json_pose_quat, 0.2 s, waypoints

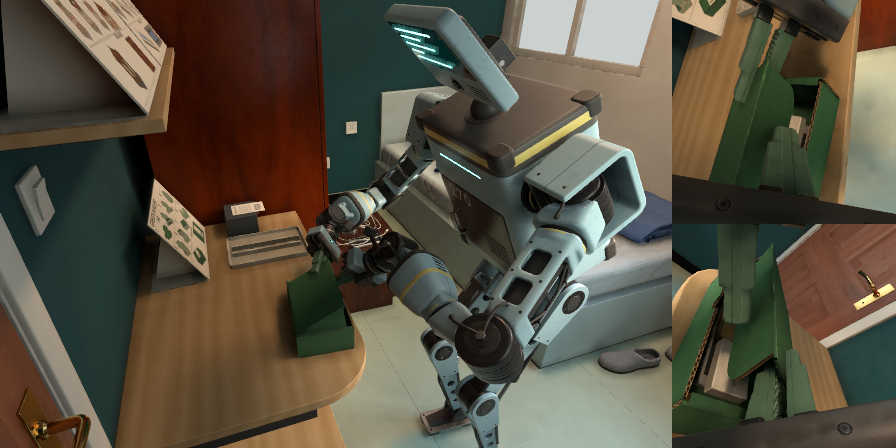R 498 -90 867, 46 86 -23, 46 -1 89, 6. L 454 -43 859, 55 -52 -65, -75 3 -66, 0. Base. Camera 709 795 1517, -25 -84 -49, -95 31 -3
{"right": {"position": [0.498, -0.090, 0.867], "rotation": [0.021, 0.346, 0.704, 0.620], "gripper": 0.006}, "left": {"position": [0.454, -0.043, 0.859], "rotation": [0.058, -0.561, 0.715, -0.413], "gripper": 0.000}, "base": [0.000, 0.000, 0.000]}

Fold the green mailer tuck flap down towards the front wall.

{"right": {"position": [0.492, -0.089, 0.859], "rotation": [0.050, 0.316, 0.704, 0.634], "gripper": 0.000}, "left": {"position": [0.452, -0.042, 0.850], "rotation": [0.060, -0.563, 0.714, -0.411]}}
